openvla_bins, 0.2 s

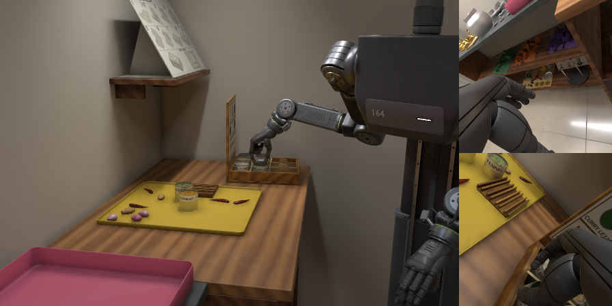R 105 23 1704, 0 97 24, -99 -2 10, 16, tips 13 20 104, 13 59 105, 6 37 62, -8 34 55, -18 33 50. L 383 288 995, 0 97 23, 86 -12 49, 81, tips 13 10 103, 18 -89 104, 3 -90 105, -11 -90 102, -24 -88 86. Base. Camera 521, 0 -97 -24

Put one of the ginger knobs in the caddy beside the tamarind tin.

98 133 107 127 127 127 51 128 128 128 128 128 128 128 128 128 128 128 128 128 128 128 128 128 128 128 128 128 255 128 128 128 128 128 128 128 128 128 128 128 128 128 128 128 128 128 128
